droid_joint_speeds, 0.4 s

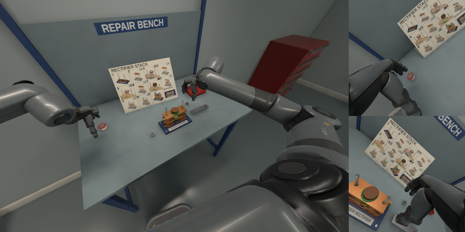R joints 33 72 -29 113 60 -65 33, 613 -290 187, 1 1 -100, 98 19 1, 64, tips 17 7 124, 27 87 124, 6 87 124, -13 40 67. L joints 74 82 -72 112 -115 61 -119, 560 205 176, 1 -1 -100, -100 -10 -1, 96, tips 17 13 122, 29 -106 123, 6 -107 125, -18 -107 121. Torso joints 689. Base. Head -19 47. Camera 125 -27 594, 64 -23 -73, -33 -94 0

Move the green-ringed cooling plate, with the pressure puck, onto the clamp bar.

[0.14, -0.28, -0.28, 0.22, -0.40, -0.19, 0.40, 0.33, 0.000, 0.000, 0.000, 0.000, 0.000, 0.000, 0.000, 0.000, 0.000, 0.000, 0.000, 0.000, 0.00, 0.00, 0.00, 0.00, 0.00, 0.00, 0.00, 0.00, 0.000, 0.000, 0.000, 0.000, 0.000, 0.000, 0.000, 0.000, 0.000, 0.000, 0.000, 0.000, 0.001, 0.000, 0.000, 0.000, 0.00, 0.00]
